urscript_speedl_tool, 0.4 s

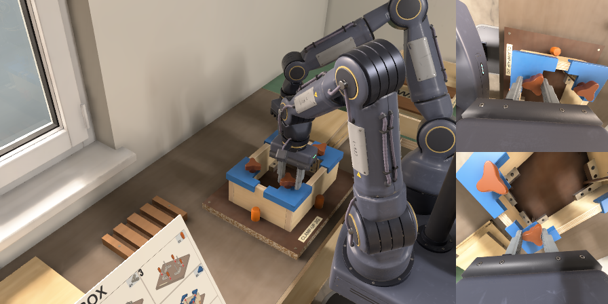R 188 768 1116, 0 100 0, -92 0 -39, 39. L 168 768 895, 0 100 0, -84 0 54, 39. Base. Camera 908, 0 60 80, 100 -1 0

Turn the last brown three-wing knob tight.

speedl(in_tool([0.009, 0.004, 0.000, -0.01, -0.01, 2.10]), a=5) # right
rq_move(200) # right
speedl(in_tool([0.009, 0.004, 0.000, 0.00, -0.01, 2.09]), a=5) # left
rq_move(200) # left
set_base([0.000, 0.000, 0.000])
